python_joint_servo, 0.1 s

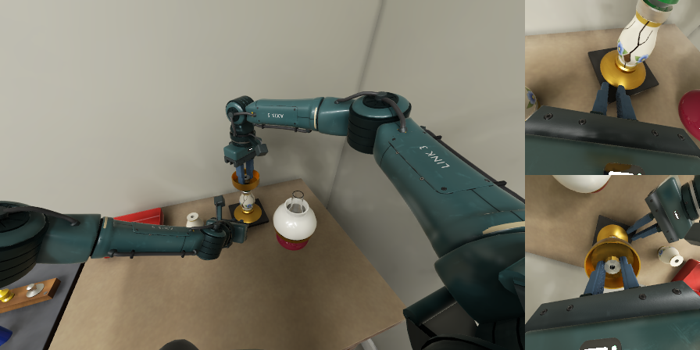R joints 100 22 -107 62 -76 83 8, 587 -160 169, 0 0 -100, -49 87 0, 27. L joints 86 1 -126 84 17 -40 -76, 542 -109 27, 67 -43 -60, -55 -84 0, 15. Torso joints 339. Base. Camera 110 -31 533, 76 -29 -59, -36 -93 0
right.servo_j([1.740, 0.387, -1.859, 1.088, -1.326, 1.451, 0.148])
right.gripper.move(0.027)
left.servo_j([1.496, 0.025, -2.194, 1.463, 0.291, -0.705, -1.322])
left.gripper.move(0.015)
torso.move(0.339)
base.move(0.000, 0.000, 0.000)

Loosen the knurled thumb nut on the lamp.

right.servo_j([1.722, 0.388, -1.824, 1.077, -1.355, 1.469, -0.335])
right.gripper.move(0.016)
left.servo_j([1.492, 0.022, -2.199, 1.456, 0.299, -0.698, -1.325])
